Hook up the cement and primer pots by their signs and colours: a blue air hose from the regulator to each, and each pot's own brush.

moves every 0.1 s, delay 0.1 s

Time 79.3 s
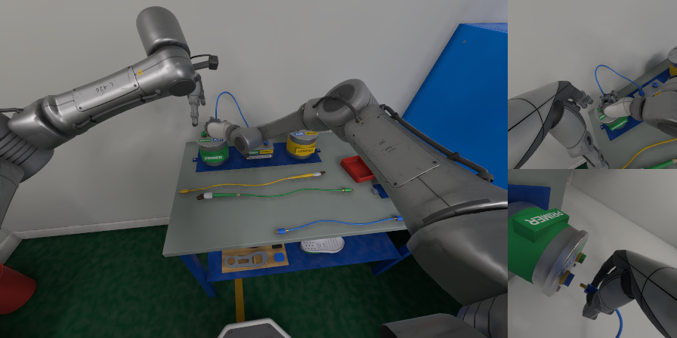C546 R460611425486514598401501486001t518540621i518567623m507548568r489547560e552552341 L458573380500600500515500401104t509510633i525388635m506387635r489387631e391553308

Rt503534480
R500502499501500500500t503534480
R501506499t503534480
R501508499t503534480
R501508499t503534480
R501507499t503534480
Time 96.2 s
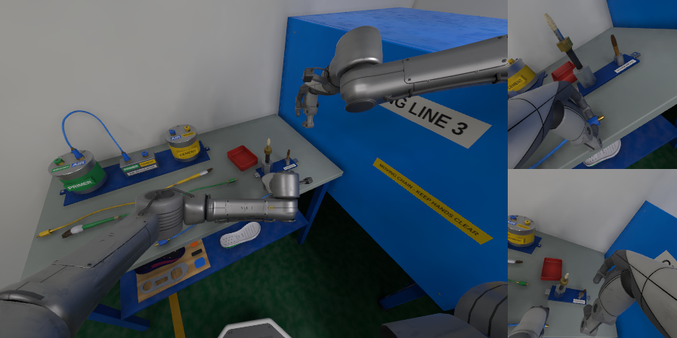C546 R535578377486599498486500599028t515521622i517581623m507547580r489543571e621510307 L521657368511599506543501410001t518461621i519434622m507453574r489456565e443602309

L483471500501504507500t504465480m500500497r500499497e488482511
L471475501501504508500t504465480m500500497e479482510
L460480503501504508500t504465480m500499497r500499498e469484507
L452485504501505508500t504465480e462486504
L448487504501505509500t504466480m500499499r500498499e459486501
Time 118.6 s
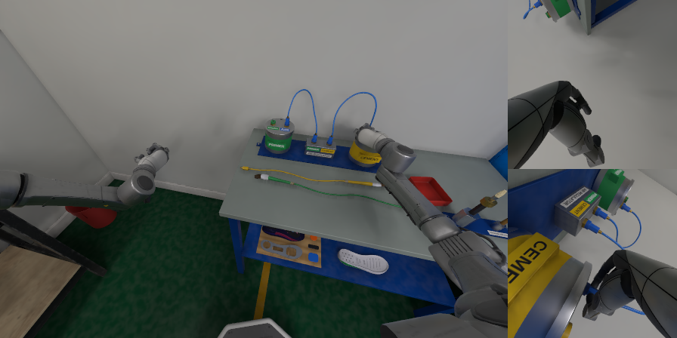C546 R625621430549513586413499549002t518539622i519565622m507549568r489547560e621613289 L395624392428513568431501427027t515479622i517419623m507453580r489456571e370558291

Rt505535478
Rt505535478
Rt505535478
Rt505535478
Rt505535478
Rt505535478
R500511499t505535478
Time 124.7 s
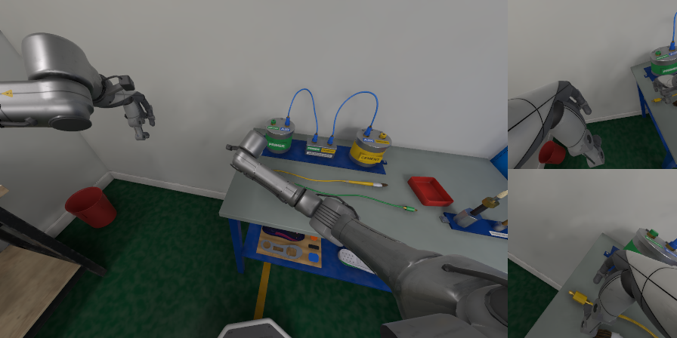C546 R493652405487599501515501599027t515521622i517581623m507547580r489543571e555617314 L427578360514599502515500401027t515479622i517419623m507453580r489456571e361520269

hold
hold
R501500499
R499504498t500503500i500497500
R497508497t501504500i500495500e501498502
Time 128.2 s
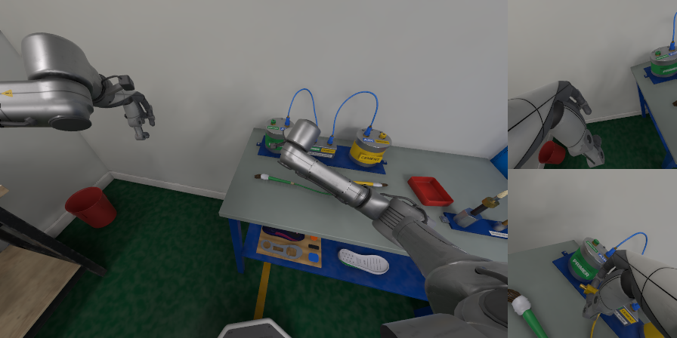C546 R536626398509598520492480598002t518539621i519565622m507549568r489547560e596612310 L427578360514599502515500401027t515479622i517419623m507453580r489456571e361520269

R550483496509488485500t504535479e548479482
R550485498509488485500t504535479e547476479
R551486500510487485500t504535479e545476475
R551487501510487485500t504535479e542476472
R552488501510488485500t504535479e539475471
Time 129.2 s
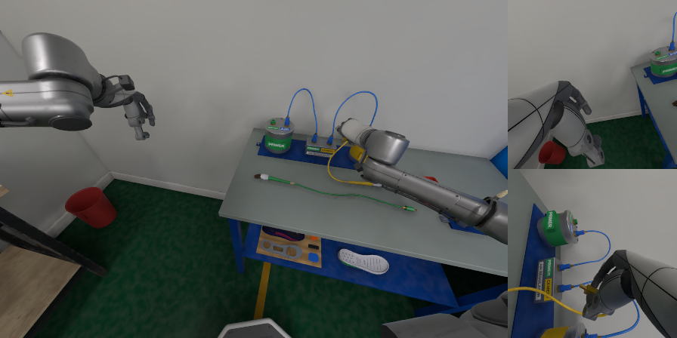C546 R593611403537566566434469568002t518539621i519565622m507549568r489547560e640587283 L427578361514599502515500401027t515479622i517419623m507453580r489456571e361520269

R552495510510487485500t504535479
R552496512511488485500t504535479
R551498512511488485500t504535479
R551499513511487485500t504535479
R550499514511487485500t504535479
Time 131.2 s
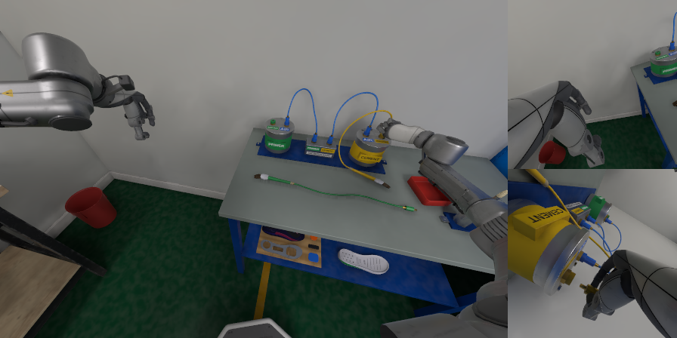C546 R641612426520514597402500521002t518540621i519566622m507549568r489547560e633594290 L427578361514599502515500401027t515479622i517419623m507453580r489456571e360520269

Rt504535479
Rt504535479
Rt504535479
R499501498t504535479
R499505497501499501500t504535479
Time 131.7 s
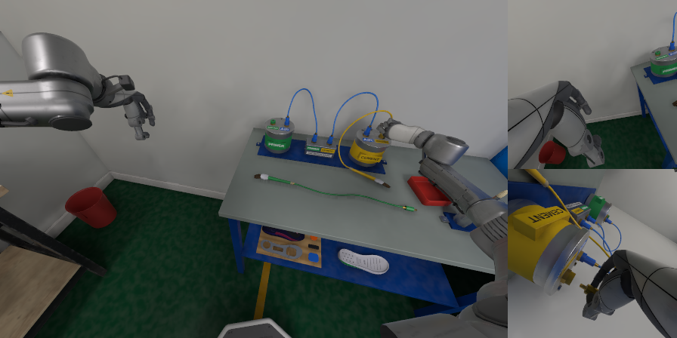C546 R641612426520514597402500521001t518540621i519566622m507549568r489547560e633594290 L427578361514599502515500401027t515479622i517419623m507453580r489456571e360520269

R499508497t504535479
R498508498501500500500t504535479
R498506498t504535479
R499505498t504535479
Rt504535479
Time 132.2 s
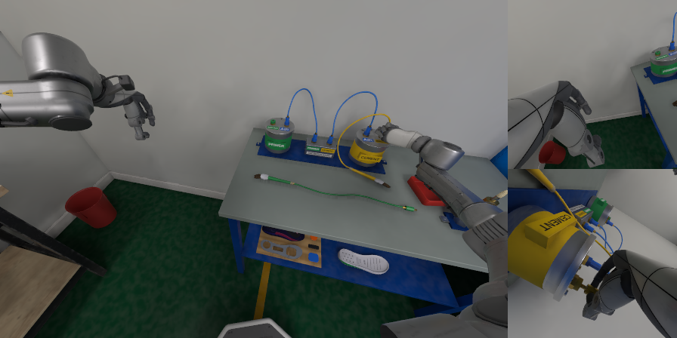C546 R641617425519513597402499520001t518540621i519566622m507549568r489547560e631597291 L427578361514599502515500401027t515479622i517419623m507453580r489456571e360520269

R499501499t504535479
Rt504535479
Rt503535479
Rt503535478
R499501499t503535478
R499503499t503535479
R499506499t503535479
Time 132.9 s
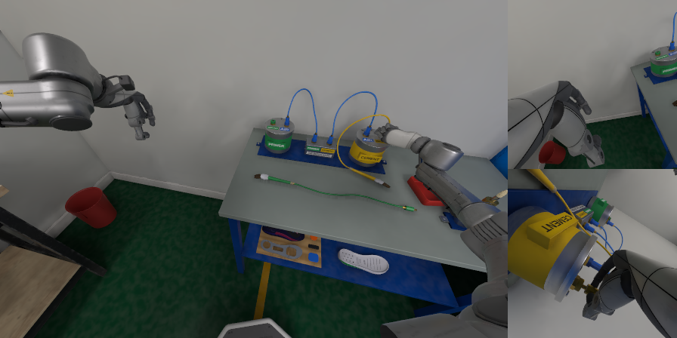C546 R641617426520513597402499520002t518540621i519566622m507549568r489547560e631597291 L427578361514599502515500401027t515479622i517419623m507453580r489456571e361520269

R499509499t503535478
R499512499t503535478
R499514499t503535478
R499516499t503535478
R500517500t505535479
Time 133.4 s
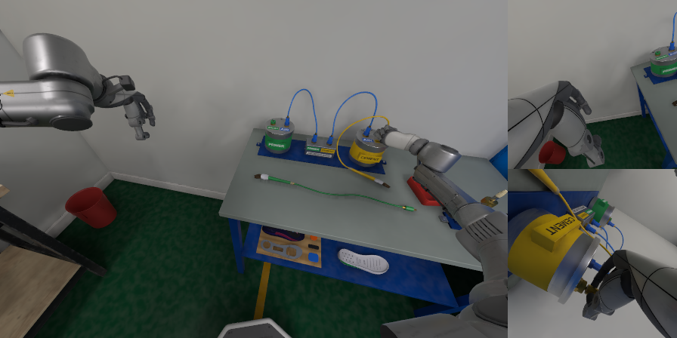C546 R641619426520512597402498520002t518540621i519566622m507549568r489547560e629598293 L427578361514599502515500401027t515479622i517419623m507453580r489456571e361521270

R500518500t505535479
Rt505535479
Rt505535479
Rt505535478
Rt505535478
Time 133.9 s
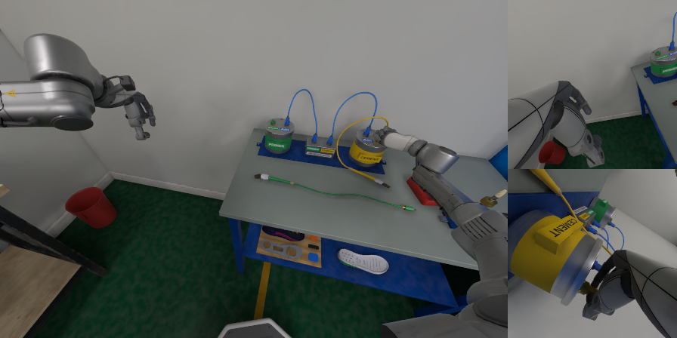C546 R641620427519512597402498520002t518540621i519566622m507549568r489547560e629599294 L427578362514599502515500401027t515479622i517419623m507453580r489456571e361521271

R500513499t505535479
R500510499t505535479
R500507499t505535479
R499503499500500500500t505535479
R499500499t505535479
R499497499t505535479
R499496499t505535479
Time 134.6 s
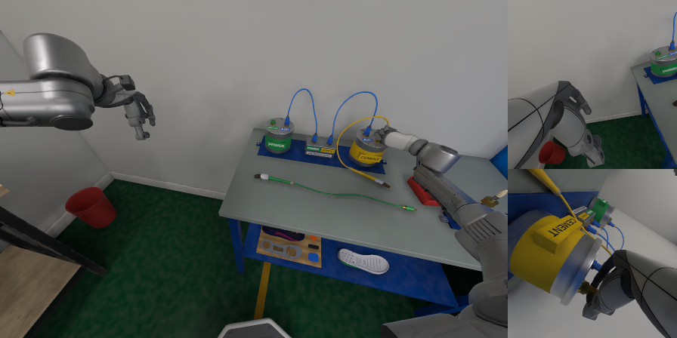C546 R641619426519513597402498520001t518540621i519566622m507549568r489547560e629598292 L427578361514599502515500401027t515479622i517419623m507453580r489456571e361520270

Rt505535479
Rt505535479
Rt505535479
Rt505535479
Rt502519491i504479489
R499498499t500499500i500499500
R499499499i499500500
Ri499501500
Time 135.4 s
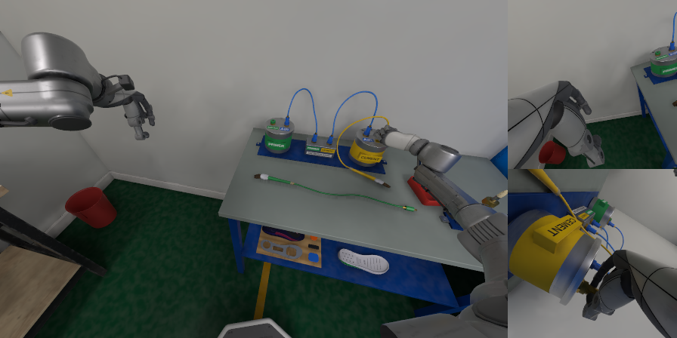C546 R641619425519513597402498520003t518539621i519567623m507549568r489547560e629598291 L427577361514599502515500401027t515479622i517419623m507453580r489456571e360520269

R499499497t500501500
R498498493t500500499i500501500
R497497487t499496500i499504500m500500501
R495496480t498488500i499509500m500499506r500498505
R493493474t498486501i499511500m500498508r500499505
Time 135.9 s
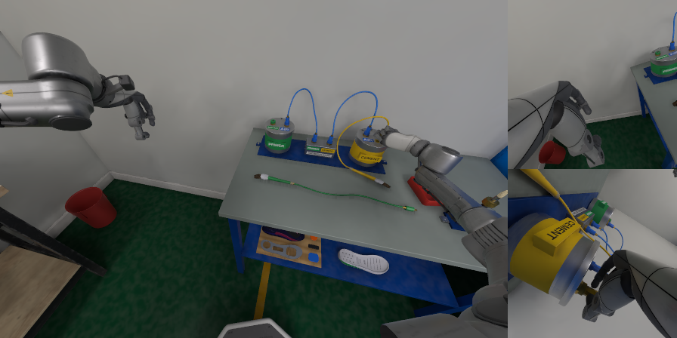C546 R640619423520513597402498520006t518537621i518570623m507549568r489547560e631599287 L427578361514599502515500401027t515479622i517419623m507453580r489456571e360520269

R493487470t498488500i499509500m500499508r500499506
R492482467t499493500i499504500m499500506r501499506
R492477466
R492478470m500500502r500499503
R494482479m500500501r500499502
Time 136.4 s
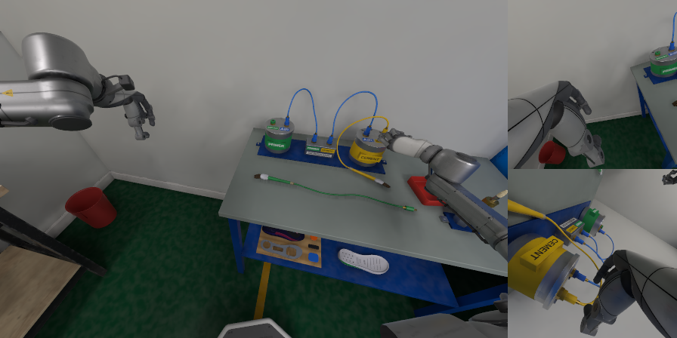C546 R637612407520513597402498520027t515521622i517581623m506547579r489544569e641597268 L427578361514599502515500401027t515479622i517419623m507453580r489456571e360520269

R497489488m500500501
R498495495
hold
hold
hold
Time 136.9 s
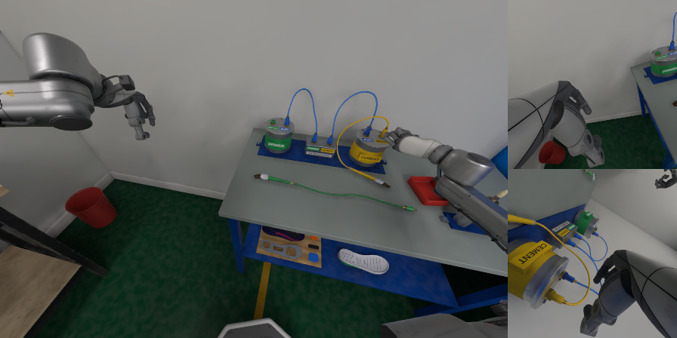C546 R636607401520513597402498520028t515521622i517581623m507547580r489543571e644595262 L427578361514599502515500401027t515479622i517419623m507453580r489456571e360520269

hold
hold
R498498498
hold
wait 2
B500500497
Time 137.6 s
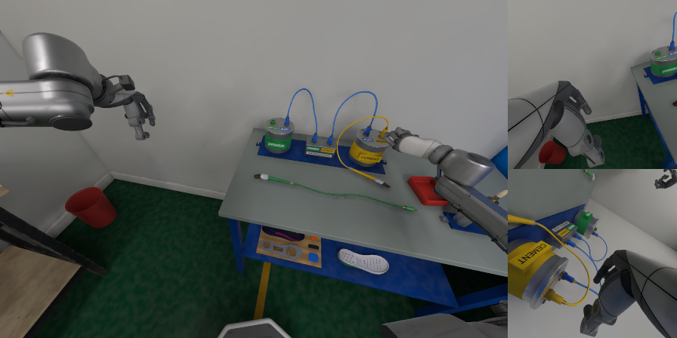C546 R635607401519513597402498520028t515521622i517581623m506547580r489543571e644595262 L427578361514599502515500401027t515479622i517419623m507453580r489456571e360520269

B502498489
R499499499 B504496477
B507494465
B508493454
B510491444
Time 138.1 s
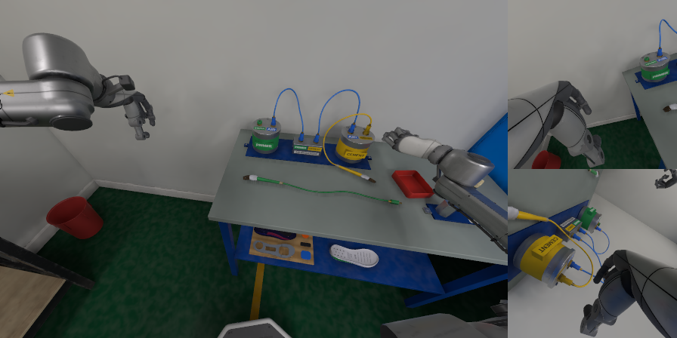C546 R635607401520513597402498520028t515521622i517581623m506547580r489543571e644595264 L427578361514599502515500401027t515479622i517419623m507453580r489456571e360520267

R500499498 B511489436
B512488430
B512488426
B513487424
B513487424
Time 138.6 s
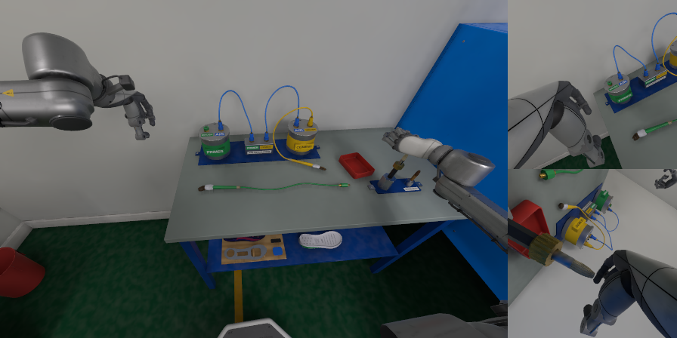C546 R635607401519513597402498520028t515521622i517581623m506547580r489543571e643595265 L427578361514599502515500401027t515479622i517419623m507453580r489456571e358520264

B513488426
B512488429
B511489436
B509491444
B508493453
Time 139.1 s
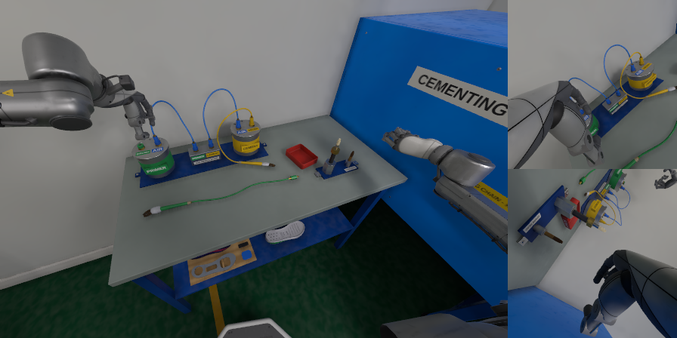C546 R635607401519513597402498520028t515521622i517581623m506547580r489543571e643595263 L427578361513599502515500401027t515479622i517419623m507453580r489456571e359520265

B506494464
B504496476
B502498488
hold
hold
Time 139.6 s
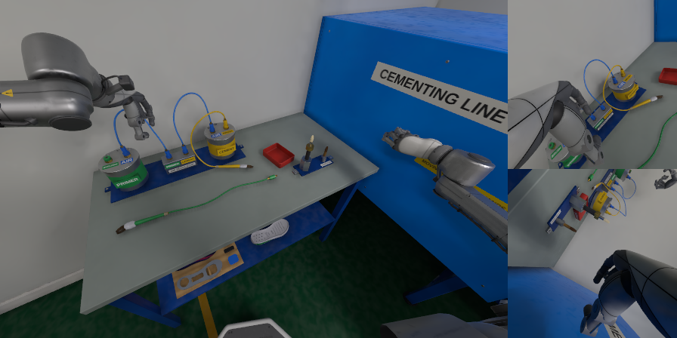C546 R635607401519513597402498520028t515521622i517581623m506547580r489543571e644595261 L426578361513599502515500401027t515479622i517419623m507453580r489456571e360520269

hold
hold
hold
L506503501
L514509503500499500500
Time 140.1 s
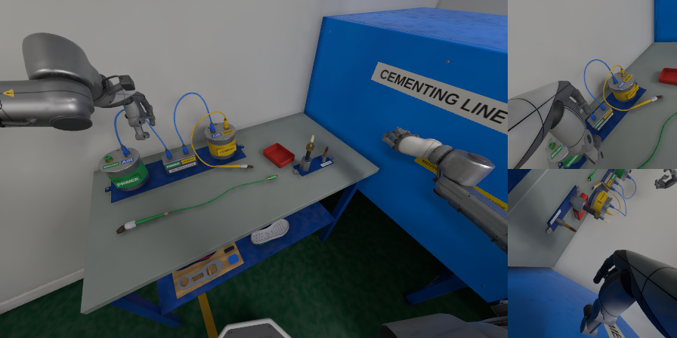C546 R635607401519513597402498520028t515521622i517581623m506547580r489543571e644595262 L427578361514599502515500401027t515479622i517419623m507453580r489456571e360520269

L525517507500497500500
L535523510500496500500
L541526512500496500500
L544528513501496500500e530516543
L546529512501496500500
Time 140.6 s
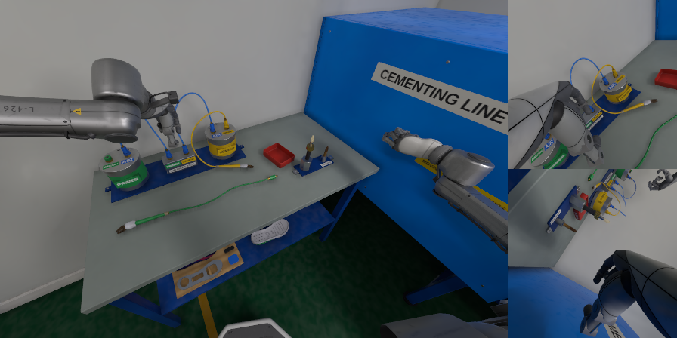C546 R635607401520513597402498520028t515521622i517581623m506547580r489543571e644595262 L444589367513599502520499402027t515479622i517419623m507453580r489456571e368526285

L546529512501496500500
L545529512501496499500
L545529513501496499500e542524535
L545529513500496500500e544522532
L545528513500496500500e547522529
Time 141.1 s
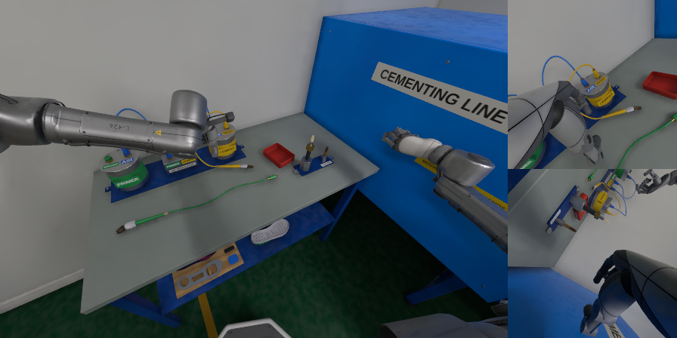C546 R635607401520513597402498520028t515521622i517581623m506547580r489543571e644595261 L470606375513599504528500404027t515479622i517419623m507453580r489456571e388537307

L545528512501496499500e549523525
L545529512501495500500
L545529513501496500500
L545529513501496499500
L544528513501496499500e552525510
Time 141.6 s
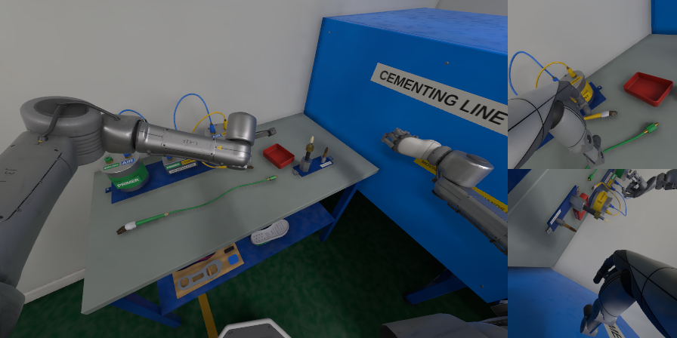C546 R635608401520513597402498520028t515521622i517581623m506547580r489543571e644595261 L495623383513599504536499407027t515479622i517419623m507453580r489456571e414551320

L543528513501496500500e554523506
L537530511501496500500e550524502
L528532508502497499500e542525499
L516536504
L506535502501499500500
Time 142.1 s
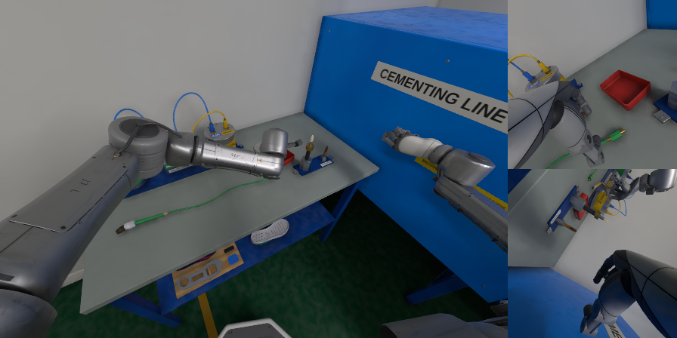C546 R634607401519513597402498520028t515521622i517581623m506547580r489543571e644595261 L515640389513599505542500409027t515479622i517419623m507453580r489456571e440563323

L500527501
L498517500
L498508499
hold
hold
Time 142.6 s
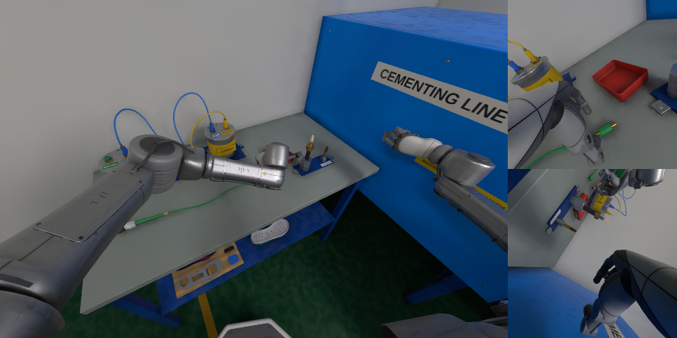C546 R635607401519513597402498520028t515521622i517581623m506547580r489543571e644594261 L516651390513599506542500409027t515479622i517419623m507453580r489456571e445572321

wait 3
L498498499
hold
L498499499
hold
hold
L501504498t500499501i500502500
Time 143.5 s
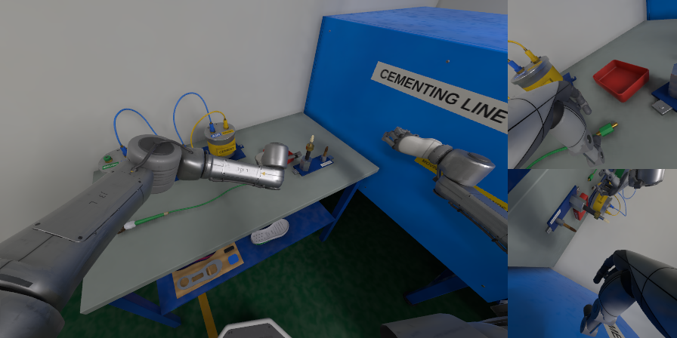C546 R635607401519513597402498520028t515521622i517581623m506547580r489543571e644595261 L515651390513599506542500409027t515479622i517419623m507453580r489456571e445573321

L504509498t501496501i501505500
L506515499
L506517500t501495500i501505500e516511495
L505514501t501495500i500505500
L503509500t501495500i500505500
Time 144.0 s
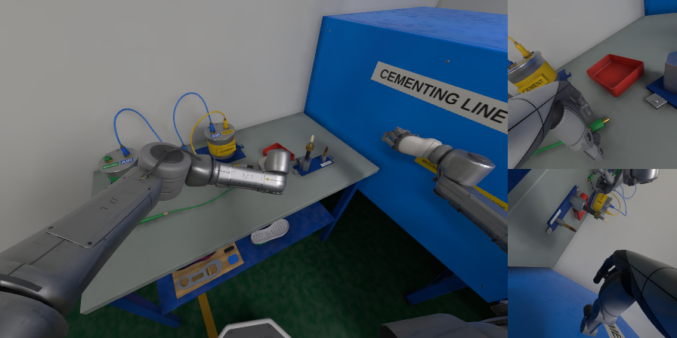C546 R635607401519513597402498520028t515521622i517581623m506547580r489543571e644595261 L518658391513599506542500409019t516474622i518425623m507453580r489456571e449577320

L501504499t501495500i500505500
Lt501495500i501505500
L499499499t501495500i501505500
Lt501495500i501505500
Lt501495500i500505500
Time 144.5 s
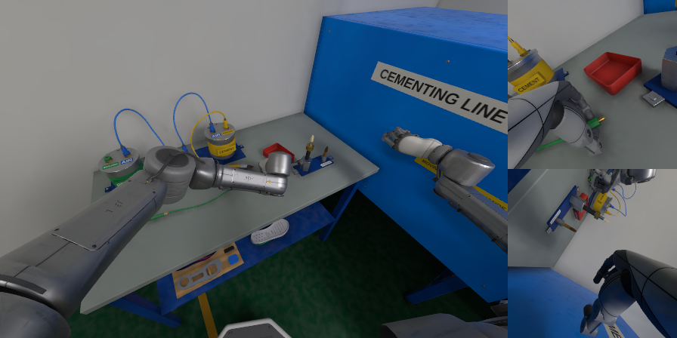C546 R635607401519513597402498520028t515521622i517581623m506547580r489543571e644595261 L519660391513599506542500409007t517466622i519433624m507453580r489456571e451579319

Lt501493498i501506498
Lt502478491i504521488m500500497r500500498
Lt504465481i507532476r500500497
Lt505462477i508534472m500500496r500500497
Lt505462478i508535473m500500497r500500497
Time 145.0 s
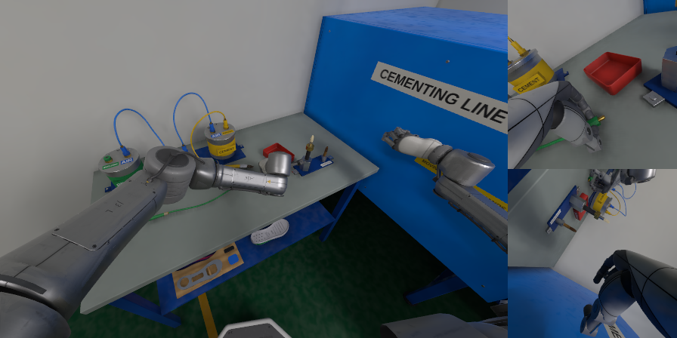C546 R635607401519513597402498520028t515521622i517581623m506547580r489543571e644595261 L519660391513599506542500409002t518462621i519435623m507453577r489456569e451579319

L499498499t505463479m500500497r500500497
L499493499500501501500t504465480i508537473m500500497r500500497
L499486498501502503500t504467482i509539472m500500497r500499497
L497476496502503504500t504467482i509539471m500500497r500499497
L493469495502504505500t503467481m500500497r500499497e492477507
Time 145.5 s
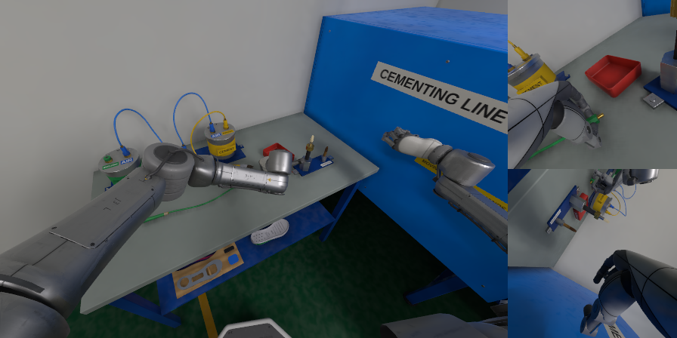C546 R635607401519513597402498520028t515521622i517581623m506547580r489543571e644595261 L519656391510599507540502409000t518458620i518432623m507453572r489456564e451577319

L482467490501504505500t503468481m500500497
L471469484501503504500t503468482m500499498r500499498
L460473480t503468482m500499498e456477504
L454476477t503468482r500499499e453478501
L452477476499501502500t503468482e452479497
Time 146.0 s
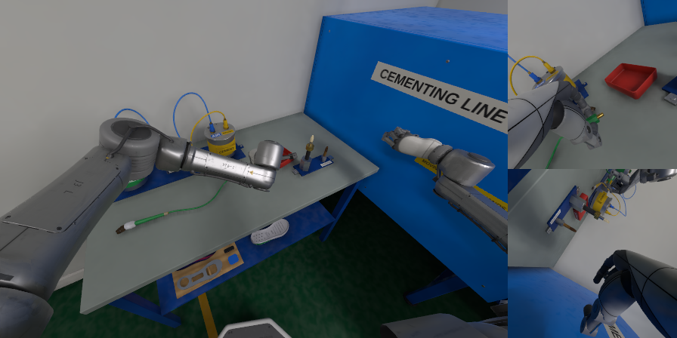C546 R634607401519513597402498520028t515521622i517581623m506547580r489543571e644595261 L504640383504599510536507407000t518458620i518431622m507452568r489454561e435564323

L452477477500502503500t503468482i509540471e454480494
L451478479501504506500t503468482e458479492
L450479481502506510500t503468482e461477490
L449481482503508512500t503468483e463475489
L449481483503510514500t502469483e464474486
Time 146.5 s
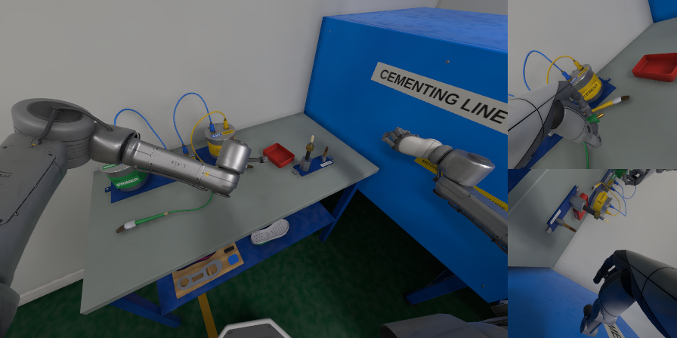C546 R635607401519513597402498520028t515521622i517581623m506547580r489543571e644594261 L479628372494599513527514405000t519458620i519431622m507452568r489454560e410551319

L449481484504511515500t502469483e467475484
L448484485505511516500t502468482e468479482
L447484489505511517500t502468483e468479480
L447485491505512518500t502468483e469480478
L446487492506513518500t502469483e469482475
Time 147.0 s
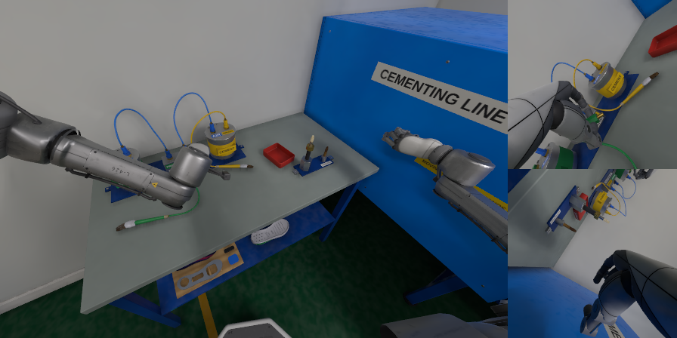C546 R635607401519513597402498520028t515521622i517581623m506547580r489543571e644595261 L450619365470592526500527404000t518458620i519431622m507452568r489454560e390539308

L446488492506513518500t502469482e468485472
L446489495506512518500t502469482i509540470
L446491497506513518500t502469483e464501464
L445493499506513518500t502469483e459508457
L444493501506513518500t502469483e464508456
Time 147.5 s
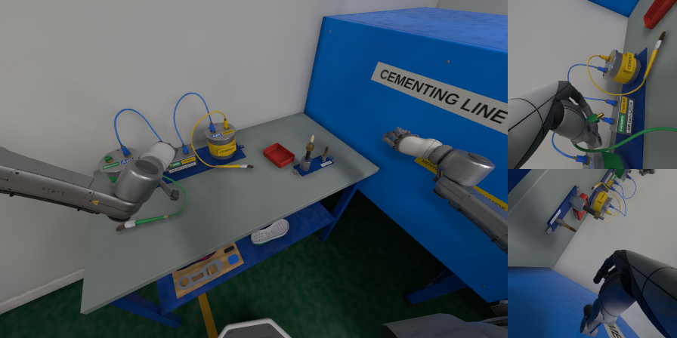C546 R635607401519513597402498520028t515521622i517581623m506547580r489543571e644595262 L420612363450573545466532411000t519458620i519431622m507452568r489454560e371533291

L443493504507513518500t502469483e469507456
L444494505507513518500t502469483e474505458
L444496507507513518500t502469483
L445498510506513518500t502469483
L445499512506513518500t501469483
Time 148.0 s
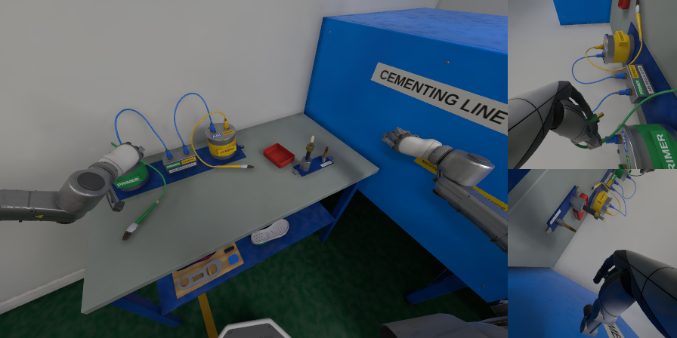C546 R635607401519513597402498520028t515521622i517581623m506547580r489543571e644595262 L390609367442547566436524427000t519458620i519431622m507452568r489454560e356536267

L445499513506513517500t501469483e493502483
L450502514506513516500t501469483e498502495
L457504516505511515500t501469483e501504504
L469507519504509513500t501469483e504507513
L479508520503508510500t501469483e507508520
